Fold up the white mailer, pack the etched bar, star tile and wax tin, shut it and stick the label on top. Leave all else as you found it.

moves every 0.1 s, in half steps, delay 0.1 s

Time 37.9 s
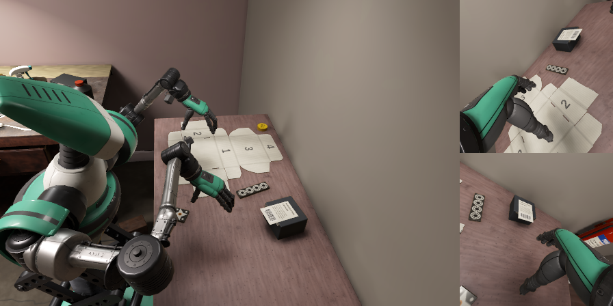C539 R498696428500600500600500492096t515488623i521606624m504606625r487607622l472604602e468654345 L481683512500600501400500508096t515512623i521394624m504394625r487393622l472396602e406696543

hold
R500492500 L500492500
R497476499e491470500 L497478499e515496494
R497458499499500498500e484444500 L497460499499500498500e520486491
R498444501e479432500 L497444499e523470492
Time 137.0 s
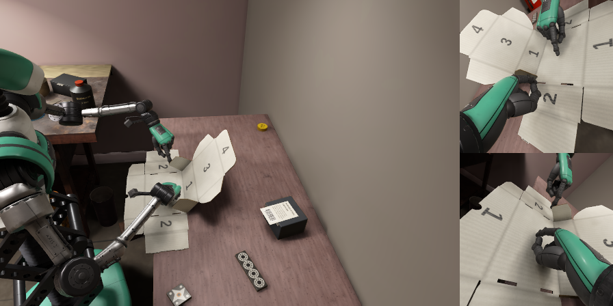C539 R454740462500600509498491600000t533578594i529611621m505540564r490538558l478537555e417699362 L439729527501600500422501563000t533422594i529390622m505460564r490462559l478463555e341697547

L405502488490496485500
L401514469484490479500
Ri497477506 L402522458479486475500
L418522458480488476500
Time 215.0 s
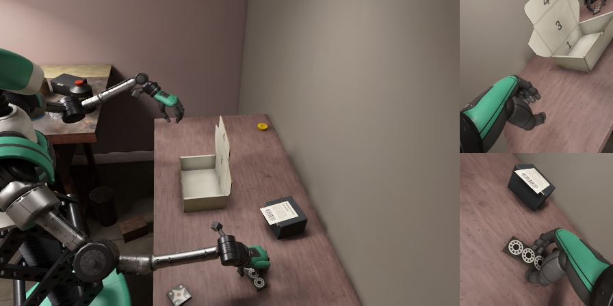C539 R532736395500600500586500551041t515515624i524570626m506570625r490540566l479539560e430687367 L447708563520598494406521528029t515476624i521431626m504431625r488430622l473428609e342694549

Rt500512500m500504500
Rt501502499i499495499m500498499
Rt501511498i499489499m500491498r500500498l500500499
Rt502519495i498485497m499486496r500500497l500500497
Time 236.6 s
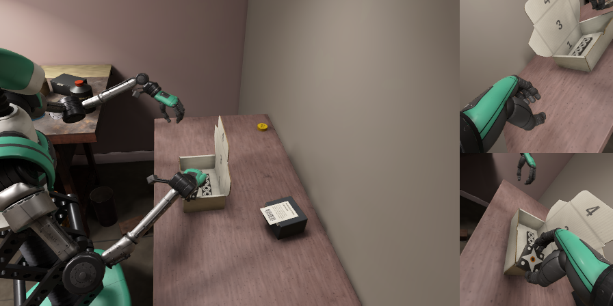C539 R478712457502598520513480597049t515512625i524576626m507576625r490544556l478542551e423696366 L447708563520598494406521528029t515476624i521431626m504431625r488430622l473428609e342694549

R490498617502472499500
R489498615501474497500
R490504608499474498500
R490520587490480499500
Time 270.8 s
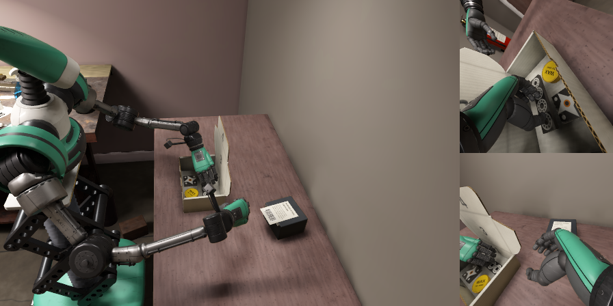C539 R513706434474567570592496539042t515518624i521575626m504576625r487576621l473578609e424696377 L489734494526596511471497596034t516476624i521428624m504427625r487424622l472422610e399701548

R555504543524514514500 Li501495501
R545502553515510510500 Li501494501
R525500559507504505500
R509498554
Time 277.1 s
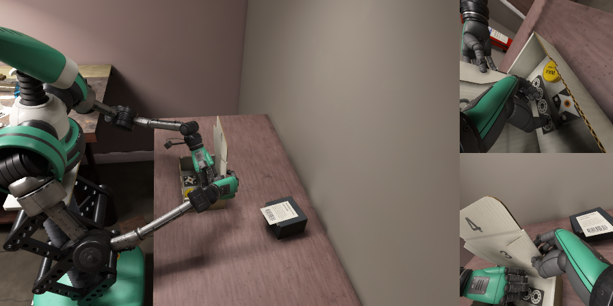C539 R507705467485550585598500518000t515544620i530558624m505559623r488560622l473560609e417707387 L490734494528596509471500596040t515481624i521427625m504425625r487424622l472422610e398701548

Rt506526486i490480490 Li504478500
hold
Li504478501
Rt509525487i502481492m500491496
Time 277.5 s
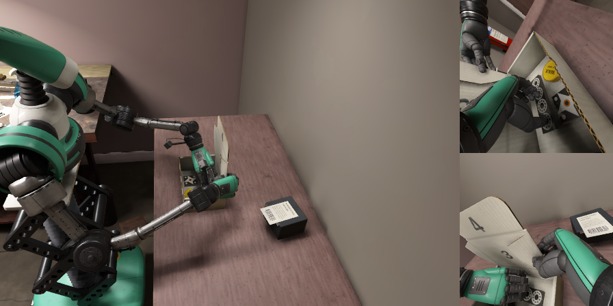C539 R507705467485550585598499518000t513545620i516559624m504560624r488560622l473560609e417707388 L490734495528596509471500596041t515481624i521426625m504425625r487424622l472422610e398701548

R500516513
R501524511
R501528506 Li505478500
R502530504t508524487i501479491r500494497
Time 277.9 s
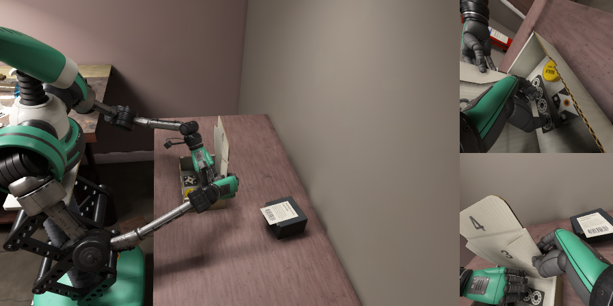C539 R507705467485549586598498518000t515546620i519560624m504560624r488560622l473560609e417707388 L489734495528596509471500596041t515481624i521425625m504425625r487424622l472422610e398701548

R501532502 Li505479500
R502530504t504523487i497478490m501490495
R502524508t500524487i491478489r500495498
R502526508
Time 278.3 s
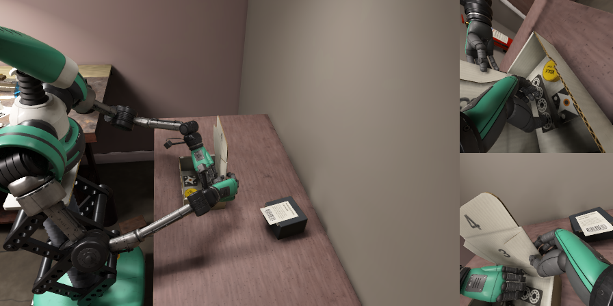C539 R507707466485549586598498518000t521545620i523559625m505560624r488560621l473560609e416708387 L489734495528596509471500596042t515481624i521423625m504425625r487424622l472422610e398701548

Rt499523488i500479491r501495498 Li505482500
Li505483501
Rt500526484i503481492m500492497r501496499
Li505484501
L499536498
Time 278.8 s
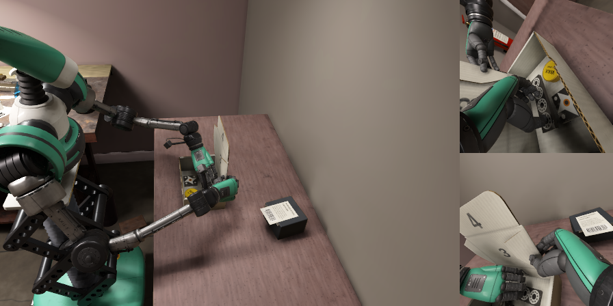C539 R507707466485549586598497519000t521546620i519560624m505560624r488560621l473560609e416708387 L489734495528596508471500596042t515481624i521423626m504425625r487424622l472422610e398701548

R502528508 L499532498
R501530506t499524486r500495498 L499524498i504484500
R501530506 L496512497
L495494498i504486500
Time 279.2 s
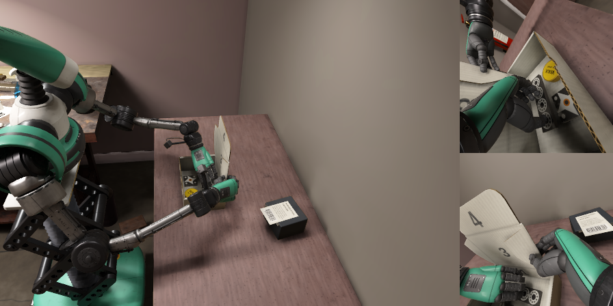C539 R507707466485549586598497518000t522547619i520560625m505560624r488560621l473560609e416708387 L489734495527596509471499596044t515481624i522420626m504425625r487424622l472422610e398701548

R499530507 L486470503i503493500
L477442508i500504500
L467426511i497513500
L464426513499498503500i496514499
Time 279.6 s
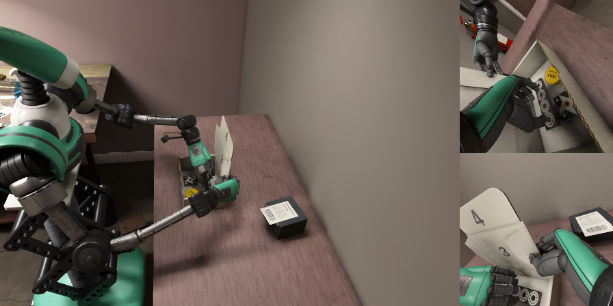C539 R508707466485549586598497518000t523548619i520561625m505560624r488559621l473560609e416708387 L485726496526596511471497596048t515481624i524412626m504425625r487424622l472422610e398700550

L472440520492490507500
R497530506 L481458528487484509500
L490474533483478514500
L496484539479474516500
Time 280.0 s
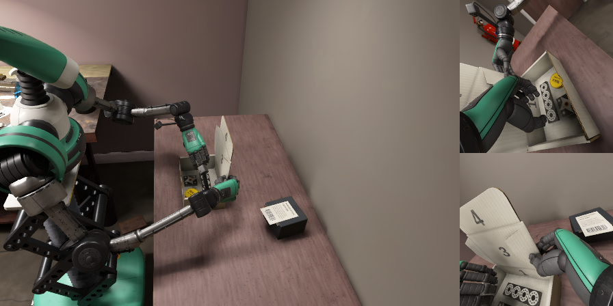C539 R508707466485549586598497518000t523548619i520561625m505560624r488559621l473560609e416708387 L479714500522597507464501593042t515481624i521424625m504425625r487424622l472422610e396698555

L500492541477470517500
L500494541477470517500
L500494541477470517500
L498492542477470517500
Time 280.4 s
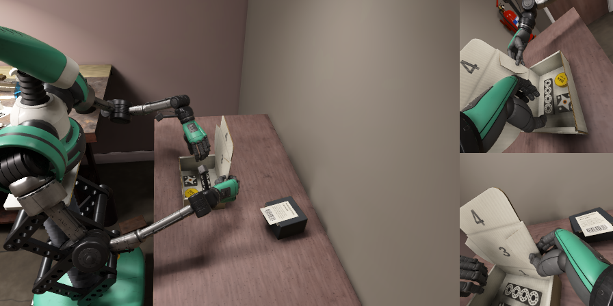C539 R508707466486549586598497518000t523548619i520561625m505560624r488559621l473560609e416708388 L478712507511599495445510583042t515481624i521424625m504425625r487424622l472422610e391699558

L499494544477470517500
L498494542476470515500
L497496545476470515500
L495496546477472517500
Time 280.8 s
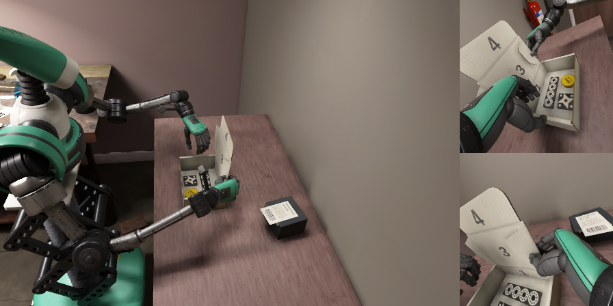C539 R508707466485549586598497518000t523548619i520561625m505560624r488559621l473560609e416708388 L476710515503598479427516566042t515481624i521424625m504425625r487424622l472422610e386700561

L497496545477472517500
L496496543479470516500
L494498544479470516500
L493496545477470517500
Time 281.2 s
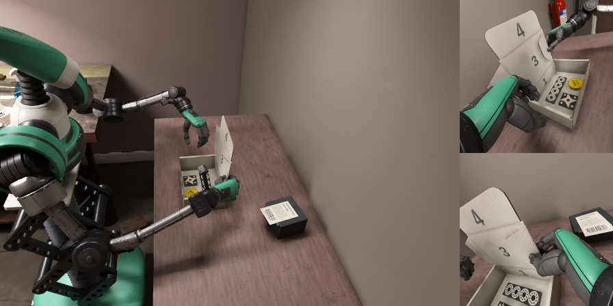C539 R508707466485549586598497518000t523548619i520561625m505560624r488559621l473560609e416708388 L475708523498593464413516547042t515481624i521424625m504425625r487424622l472422610e381702563

L493498547476472515500
L495500546476472515500
L501500543476472515500
L511500542475472516500
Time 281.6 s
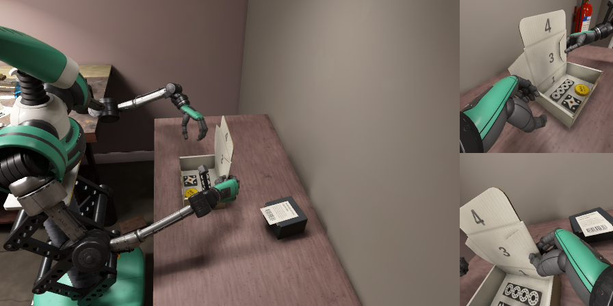C539 R508707466486549586598497518000t523548619i520561625m505560624r488559621l473560609e416708388 L473707532498586449404513525042t515481624i521424625m504425625r487424622l472422610e375703565

L536502537471476513500
L561502533469480510500
L580502530468482508500
L589504529466482509500
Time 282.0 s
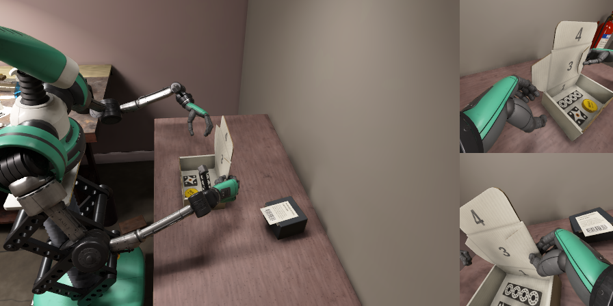C539 R508707466486549586598497518000t523548619i520561625m505560624r488559621l473560609e416708388 L481707538501573432401508507042t515481624i521424625m504425625r487424622l472422610e377703564

L590504528466482509500
L585504522470482507500
L555504513481488503500
hold
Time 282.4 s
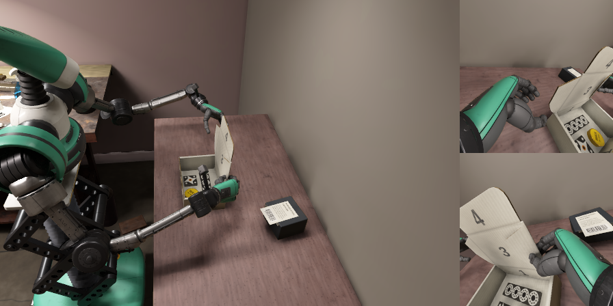C539 R508707466486549586598497518000t523548619i520561625m505560624r488559621l473560609e416708387 L498706543506556417400502494042t515481624i521424625m504425625r487424622l472422610e391699558

L505502502500498500500
L503502501
hold
L512502498498500501500
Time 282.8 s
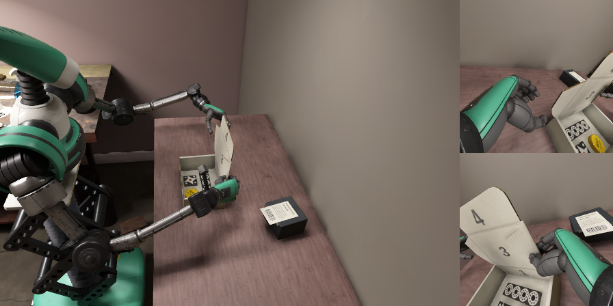C539 R508707466486549586598497518000t523548619i520561625m505560624r488559621l473560609e416708388 L499706543507555417400502493042t515481624i521424625m504425625r487424622l472422610e393699557

L540502490492496502500
L557502478490494503500
L548500463
L524492455498498501500
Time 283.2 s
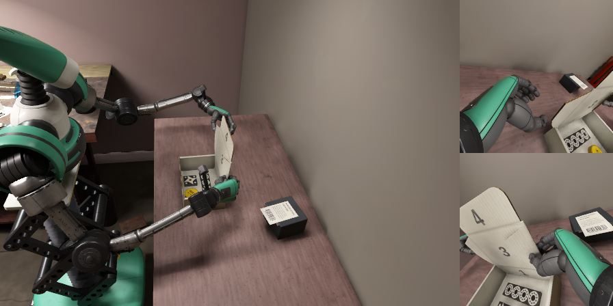C539 R508707466486549586598497518000t523548619i520561625m505560624r488559621l473560609e416708388 L506706540508551414400500490042t515481624i521424625m504425625r487424622l472422610e398696555

L498480462
L479474475t500501500m500499500
L466476484
L459482483t501504500i500498500m500497500r500498500l500498500
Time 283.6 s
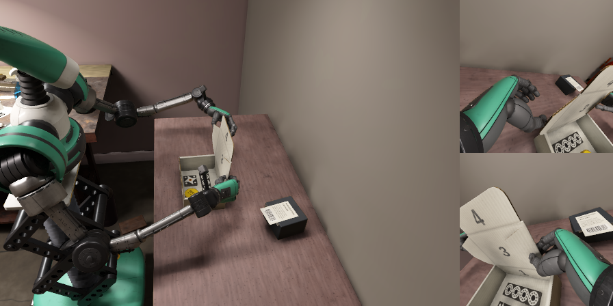C539 R508707466485549586598497518000t524548619i520561625m505560624r488559621l473560609e416708388 L505702533509551414401500490041t514481624i521424625m504424625r487424622l472422610e398698553

L459490479t501505500
L462498473496502500500t501508501i500497500m500497500r500497500l500497500
R497530506 L471504463491502500500t501509501
L480506459486500499500t502509501i500499500m500500501r500499500l500500499
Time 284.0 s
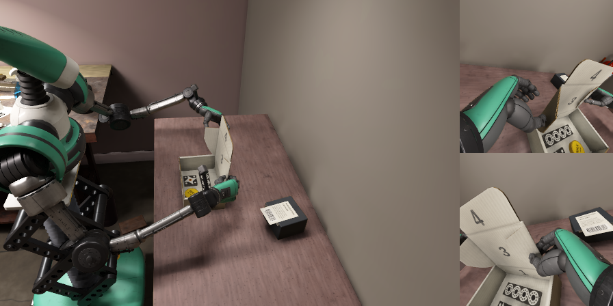C539 R507707466485549586598497518000t523548619i520561625m505560624r488559621l473560609e416708387 L497700528509550414401501490045t514481624i521422625m504421625r487421622l472419610e390703554

L491504457481498499500t502507501m500501500
L497504461478498498500t501499500i500503500m500503500r500503500l500502500
L502504467478498498500t501491499m500501499l500502500
L505506472481496499500t502479497i500508499m500504499r500505500l500504500
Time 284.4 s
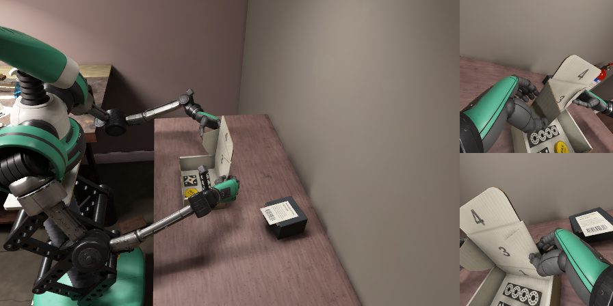C539 R508708466486549586598497518000t524548619i520561625m505560624r488559621l473560609e416708387 L494700519511538408401501489049t515486624i521421625m504423625r487422622l472420609e386708550

L508504477486494499500t503466491i500517497m500508498
L507504480488496499500t504461485i500523495m500511497
L507504483488496499500t503473489m501508498
L508504482488496499500t502484494i499523494m501512498r500505500l500505500
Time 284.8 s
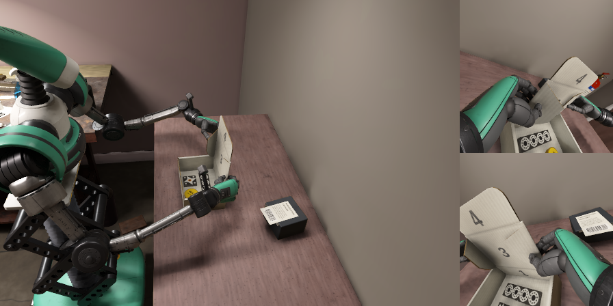C539 R507707466485549586598497519000t523548619i520561625m505560624r488559621l473560609e416708387 L495701516514528405401500485007t517453616i521431624m504431623r487426622l472424609e384711546

L508504482490498499500t501493499m500510499r500509500l500509500
L508504482490500499500
L510504481492500498500i501513497m500505500r500505500l501505500
L509504479492500498500t501491497i501513497r500505500l501506500
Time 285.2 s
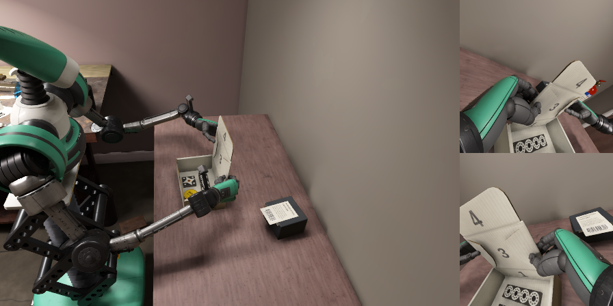C539 R507707466485549586598497519000t523548619i520561625m505560624r488559621l473560609e416708387 L496701515518521404402500482000t516454618i519439623m504439622r487435622l472432609e384713543

L511504478493500499500i501511497r500505500
L509504479494498501500t501483492i500516495m500505499l500504500
L510502481496498500500i499515495
L507502480497500499500t502478488i499518493m500506498r500502500l500502500
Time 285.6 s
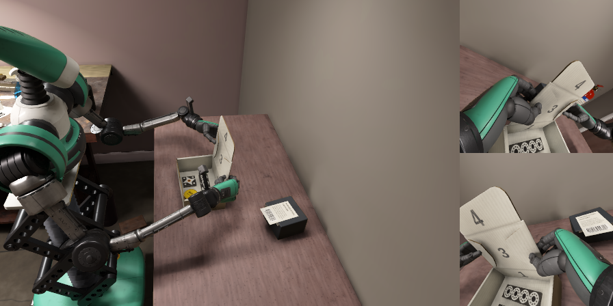C539 R508708466486549586598497518000t523548619i520561625m505560624r488559621l473560609e416708387 L498701514520516403402500480000t516455619i521439624m504440623r487440622l473438609e384714540

L509502479497502499500t503477488i499519493m500507498
Lt503476487i500520492m501508497r500502500l500502500e503500501
L506504478
L505504479500502500500
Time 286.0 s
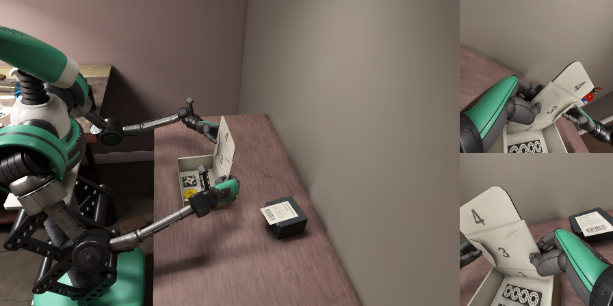C539 R508708466486549586598497518000t524548619i520561625m505560624r488559621l473560609e416708387 L498701514521514403402500479000t516454620i521439624m504441623r487441622l473440609e384714540

Lt503475485m500508497
hold
R495530507
Li498520492r501506498
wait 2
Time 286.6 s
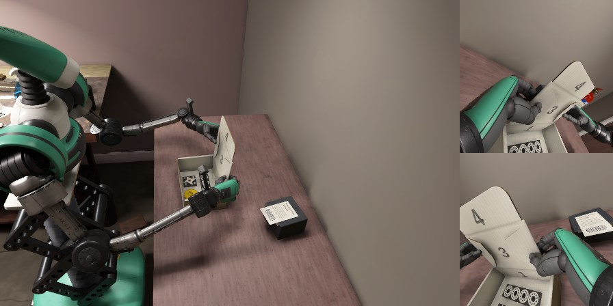C539 R508708466486549586598497518000t524548619i520561625m505560624r488559621l473560609e416708387 L498701514522514403402500478000t517454619i521439624m504440623r488442622l472440609e383714540

L505506479
L504512482
L504520486
L501524490
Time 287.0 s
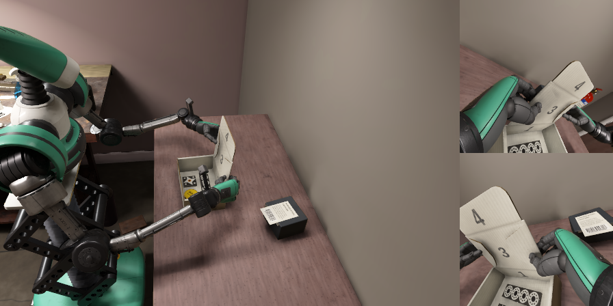C539 R508708466486549586598497518000t524548619i520561625m505560624r488559621l473560609e416708387 L498701514522513403402501478000t517454619i520439624m504440623r488443622l472440609e383714540

L502526495
R495532507 L500526496
L503524496
Lt499477486i500521491m500509496
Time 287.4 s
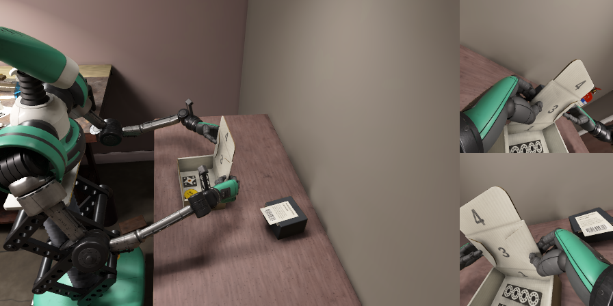C539 R508708466486549586598496518000t524549619i520562625m505561624r488559621l473560609e416708387 L498702514521513403402502479000t520453619i520438624m504440624r488443622l472440609e383714540

L503522496t500476486i500521492
hold
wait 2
R497530506
R497526506496498509500t497520488i500480492r500496499 L503520496
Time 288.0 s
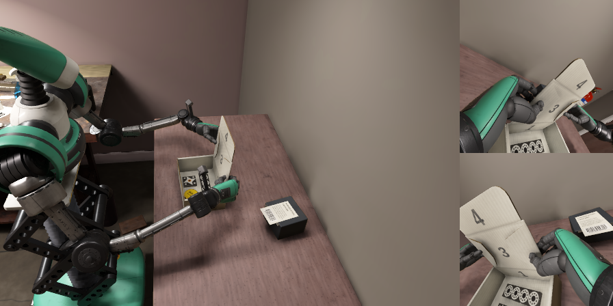C539 R508708466486549586598496518000t524549619i520562625m505561624r488559621l473560609e416708387 L498702514521513403402502479000t523453619i525438625m504441624r488443622l472440609e383715540

R498522508t496518490i500482493m499492497r500497499 L503522496
R498518508495496512500t497513494i500487495m500494498r500498499 L503522496t497476486i495522491m501508497
R499512507t499504498i499495499m500498499r500499500 L503522496
R499508507497496511500t500499500i499500500m501500500r500499500 L503524496
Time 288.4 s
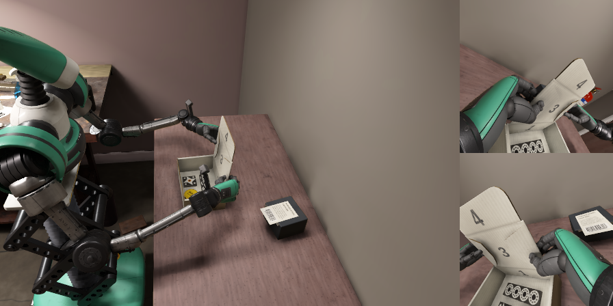C539 R508708466483549586598500519000t524548619i521562625m505561625r487560621l473560609e417708387 L498703514521513403402502479000t523453619i522439625m504441624r488443622l472440609e383715540

R499504507499496510500i499501500m500501500r500501500l500502500
R501498506498496508500i500499500m500499500r500500499l500501500
R502492504499496507500t500499500i500500499m500500499r500500499l500502500
R502488504499496507500t500498500i500501499m500501499r501501499l500503500
